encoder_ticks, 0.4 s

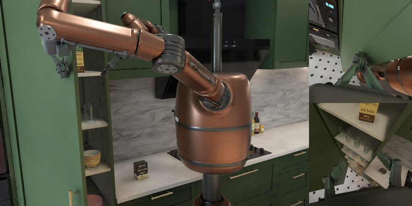R joints 137 36 -89 83 -87 100 -104, 532 6 794, 64 -34 -69, -22 -94 25, 114. L joints 112 80 -110 44 -20 97 -65, 607 425 806, 24 -68 -69, -86 -48 17, 0. Torso joints 725. Camera 236 1355 841, 5 -99 -16, -100 -4 -3
3603,2455,1034,2994,1054,3183,860,114,3327,2958,802,2554,1816,3150,1310,0,725

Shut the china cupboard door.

3613,2483,1088,3168,1126,3189,891,114,3366,2983,825,2706,1787,3123,1381,0,725
